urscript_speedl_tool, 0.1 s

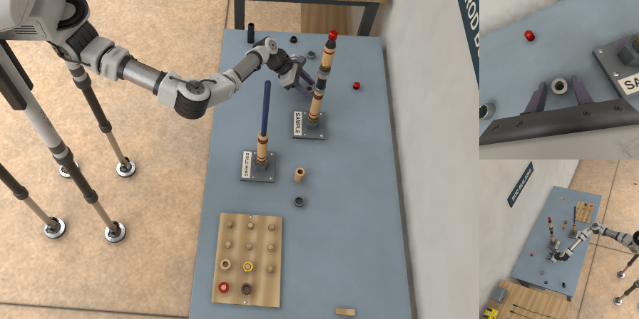R 243 1244 995, 72 68 -17, -24 1 -97, 46. Base. Camera 1267, 0 87 49, 100 0 0

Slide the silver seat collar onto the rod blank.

speedl(in_tool([0.000, 0.000, 0.000, 0.00, 0.00, 0.00]), a=5)
rq_move(192)
set_base([0.000, 0.000, 0.00])
